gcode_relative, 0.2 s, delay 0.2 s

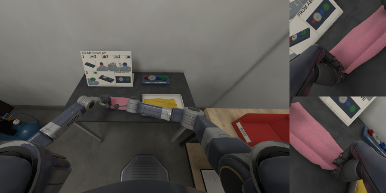R 503 90 18, 4 -1 -100, 99 11 4, 2, tips 15 34 126, 22 51 126, 4 52 126, -13 47 121, -28 49 109. L 514 283 17, 2 -1 -100, -97 24 -2, 1, tips 16 -34 125, 22 -50 126, 3 -51 125, -13 -47 122, -28 -49 109. Base. Head 0 53. Camera 107 1 669, 61 0 -80, 0 -100 0

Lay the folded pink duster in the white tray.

T1 G91 G1 X9.9 Y-0.6 Z24.4 A-0.1 B-1.2 C-0.1 S0.0
T2 G91 G1 X10.7 Y-2.0 Z24.3 A-0.1 B-1.7 C0.0 S0.0
